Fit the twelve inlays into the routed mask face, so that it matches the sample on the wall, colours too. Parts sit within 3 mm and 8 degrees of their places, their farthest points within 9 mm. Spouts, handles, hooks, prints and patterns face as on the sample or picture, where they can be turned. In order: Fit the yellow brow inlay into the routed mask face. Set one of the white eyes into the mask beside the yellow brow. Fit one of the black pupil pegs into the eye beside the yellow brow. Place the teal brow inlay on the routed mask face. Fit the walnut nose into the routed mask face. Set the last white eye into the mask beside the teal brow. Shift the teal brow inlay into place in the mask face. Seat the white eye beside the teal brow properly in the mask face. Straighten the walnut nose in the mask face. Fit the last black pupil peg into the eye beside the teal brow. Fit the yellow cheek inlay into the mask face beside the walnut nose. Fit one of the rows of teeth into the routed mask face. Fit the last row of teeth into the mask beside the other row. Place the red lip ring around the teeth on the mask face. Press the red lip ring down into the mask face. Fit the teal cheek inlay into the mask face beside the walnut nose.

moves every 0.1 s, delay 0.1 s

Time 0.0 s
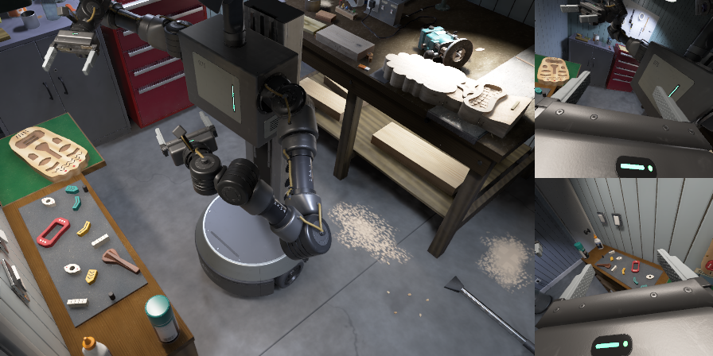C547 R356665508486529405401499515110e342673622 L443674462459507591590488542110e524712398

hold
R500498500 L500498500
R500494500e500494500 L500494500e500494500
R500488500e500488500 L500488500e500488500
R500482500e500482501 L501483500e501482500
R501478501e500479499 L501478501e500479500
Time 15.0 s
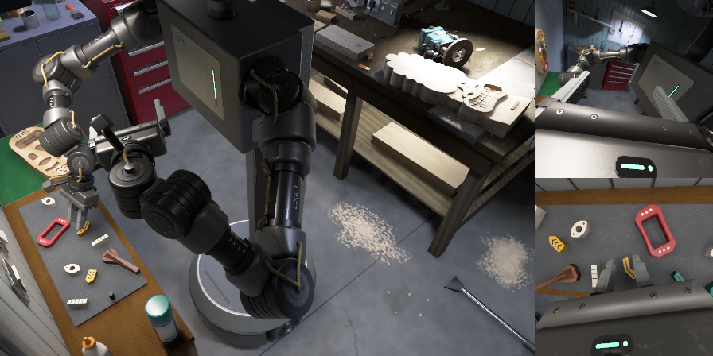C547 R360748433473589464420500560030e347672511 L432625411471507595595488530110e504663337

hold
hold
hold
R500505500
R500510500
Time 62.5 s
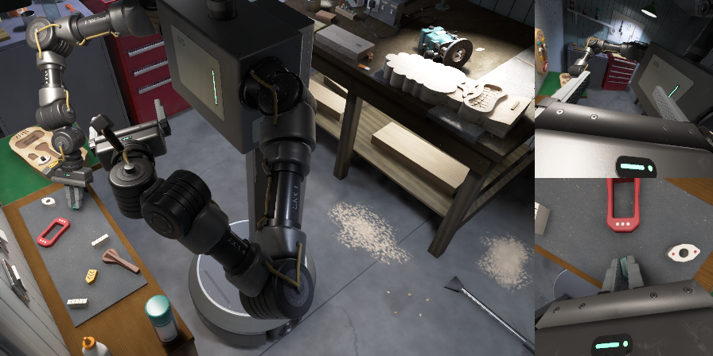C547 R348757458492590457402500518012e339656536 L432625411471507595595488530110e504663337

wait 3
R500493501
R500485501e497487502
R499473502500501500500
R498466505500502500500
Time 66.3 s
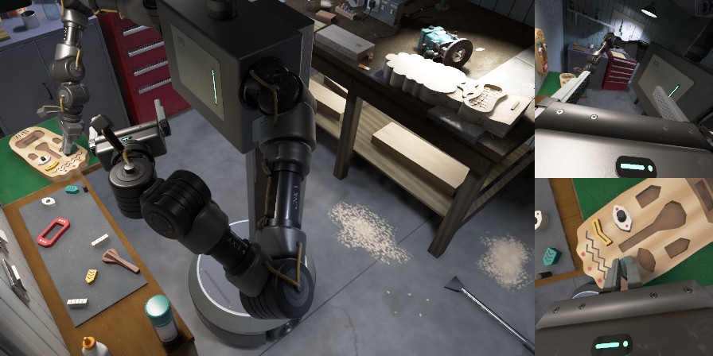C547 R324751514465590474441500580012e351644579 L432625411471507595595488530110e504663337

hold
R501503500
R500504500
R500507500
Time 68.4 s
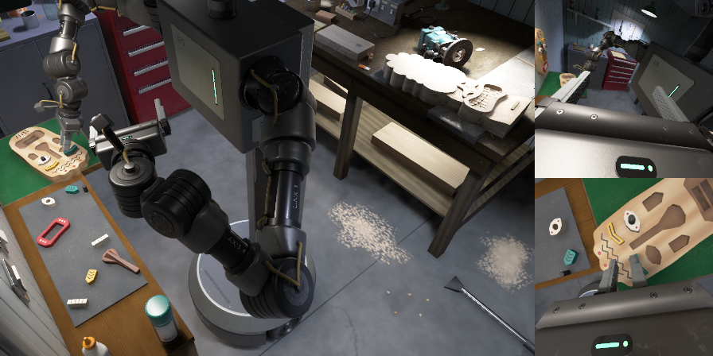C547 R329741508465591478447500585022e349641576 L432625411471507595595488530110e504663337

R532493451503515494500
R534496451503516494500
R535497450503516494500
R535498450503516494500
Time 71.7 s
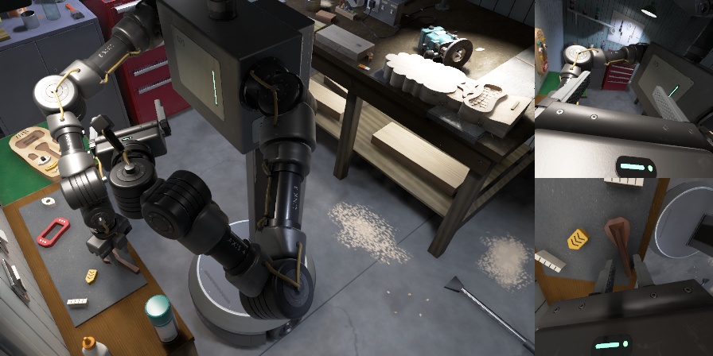C547 R397751407500600500548500588033e375653456 L432625411471507595595488530110e504664337

R499515500
R500513500
R500509500
R500507500
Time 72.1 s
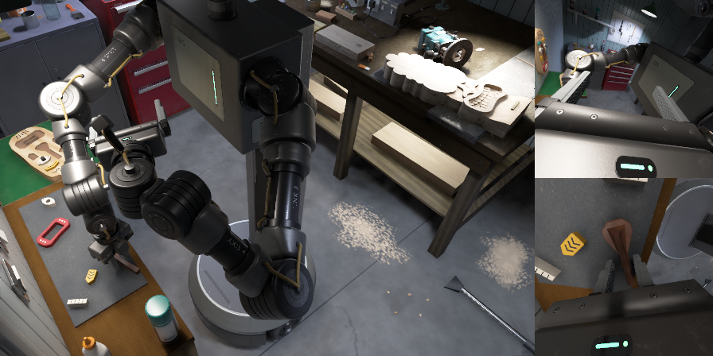C547 R397757407500600500548500588033e377657456 L432625411471507595595488530110e504663337

hold
hold
hold
R500500501500500500467
hold
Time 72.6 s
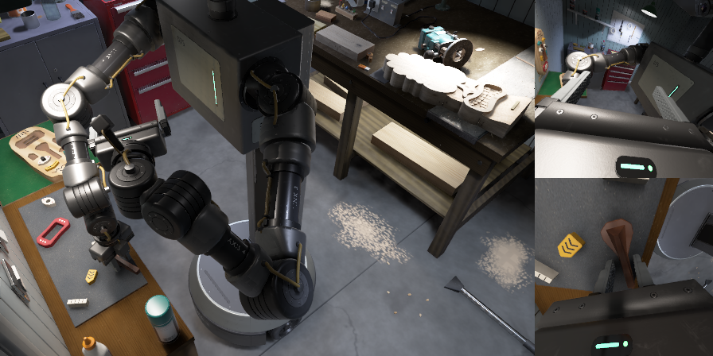C547 R397758407500600500548500588033e378658456 L432625411471507595595488530110e504663337

hold
hold
hold
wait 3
R500492500
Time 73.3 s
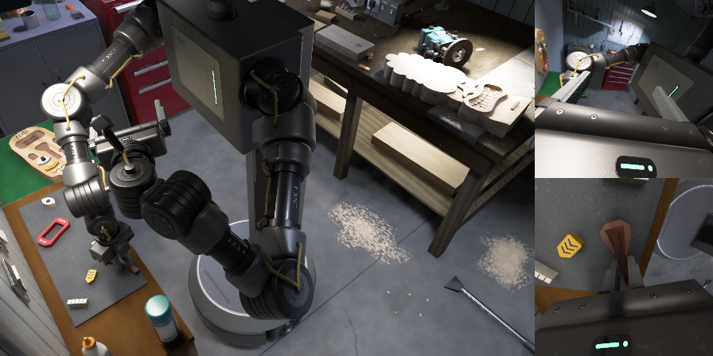C547 R397758407500600500548500588014e377658456 L432625411471507595595488530110e504664337

R500483501
R497471504
R493465510
R483465521500501500500
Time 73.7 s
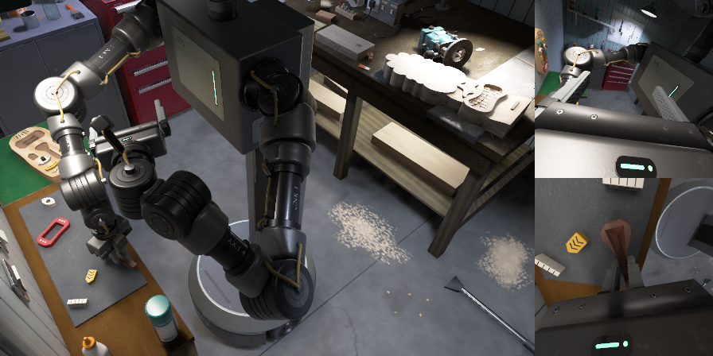C547 R397750408500600500548500588014e375654456 L432626411471507595595488530110e504664337

R473470533
R466478542
R464485545
R463491547501501500500
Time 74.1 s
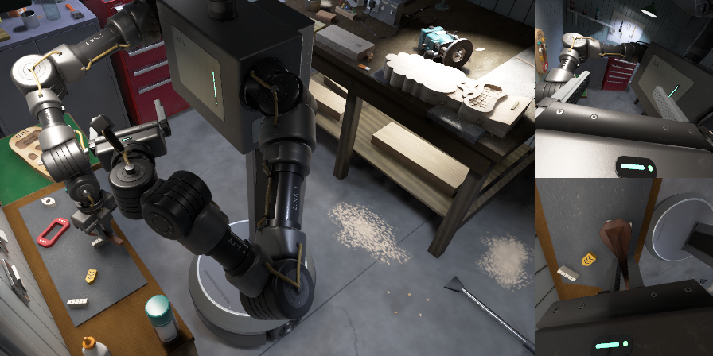C547 R386739421500600500549500587014e361646467 L432626411470507595595488530110e504664337

R464494546e468489546
R464495546500502500500
R463495546
R464497547
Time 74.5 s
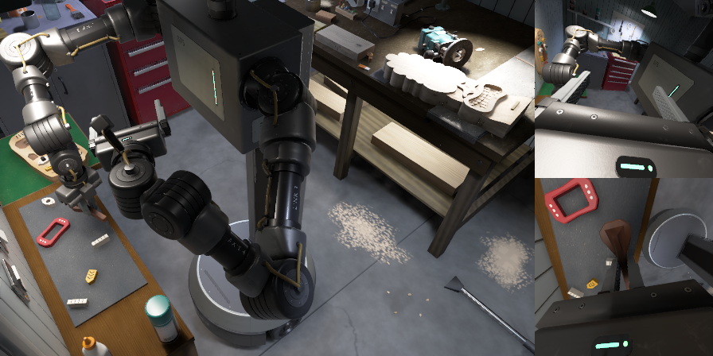C547 R371737440500600500551500586014e347642486 L432625411470507595595488530110e504663337

R463498547501501500500
R463499546
R463499545500501500500e488492549
R464499546500501500500
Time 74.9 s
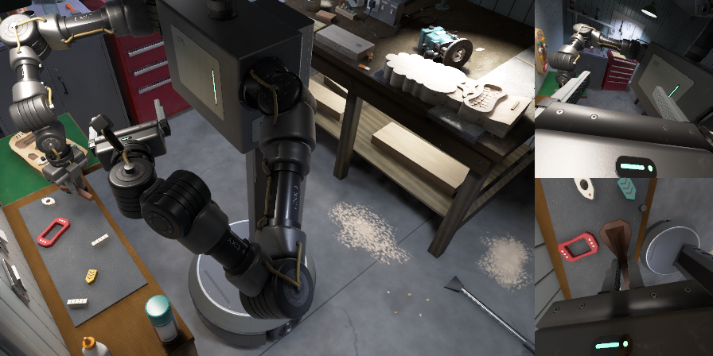C547 R356736458500600500552500586014e339641507 L432625411471507595595488530110e504663337

R463499547
R464501547500501500500
R464501545
R465501543500501500500
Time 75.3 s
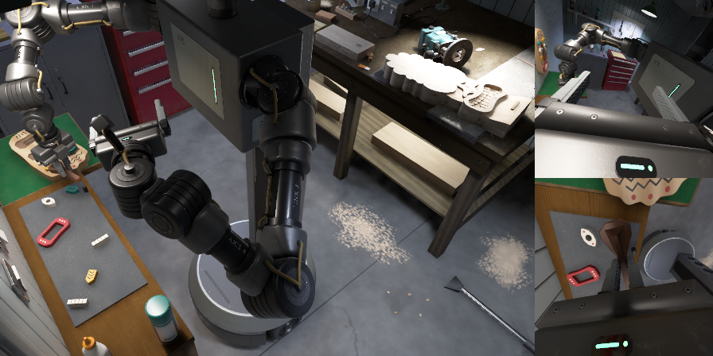C547 R342736477500600500553500585014e336638527 L432625411470507595595488530110e504663338

R468501540501501500500e502496535
R469502539501501501500e503495531
R470503538500501501500e504495529
R469504539e505499529
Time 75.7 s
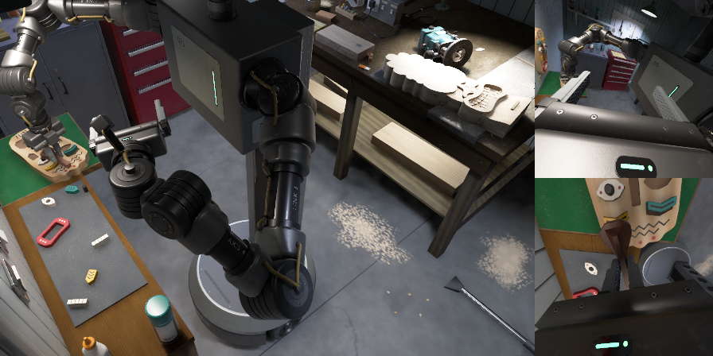C547 R329737493500600500554500584014e337637543 L432626411471507595595488530110e504664337

R469506539500501500500e505500524
R469510539
R469512537500501500500
R476518531
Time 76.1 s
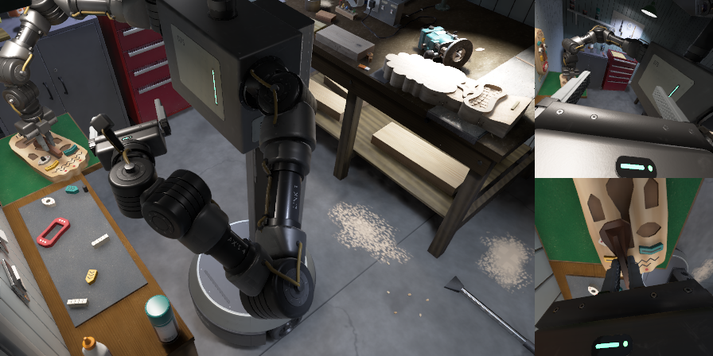C547 R316740509500600500555500584014e339636553 L432625411470507595595488530110e504663337

R482520524500501501500
R488520515
R493517508
R497512504
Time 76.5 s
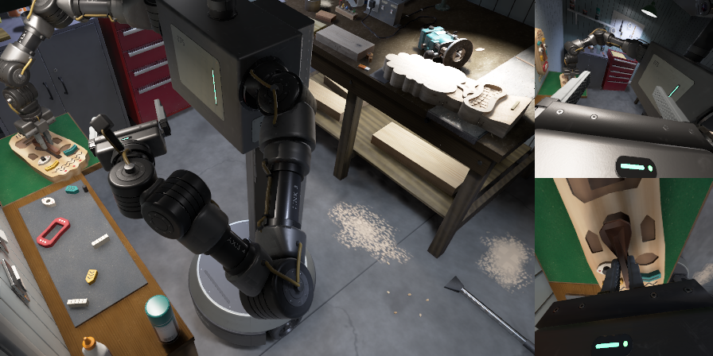C547 R309748517500600500556500583014e340641556 L432625411470507595595488530110e504663337

R499508502
R500504501
hold
hold
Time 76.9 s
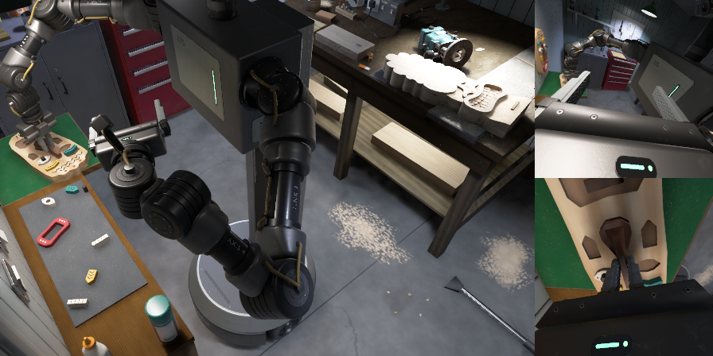C547 R309751518500600500556500583014e340643555 L432625411471507595595488530110e504663337

hold
hold
R500500500
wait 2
R500500500
R499502499
R498503499
R498504500
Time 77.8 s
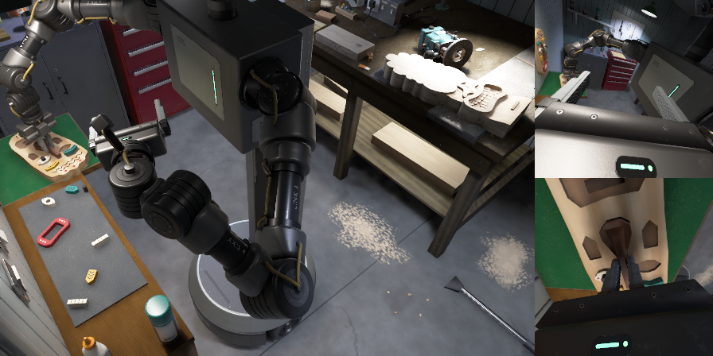C547 R308752518500600500556500583014e340643555 L432625411471507595595488530110e504663337

R500504500
R503503499
hold
R500502500
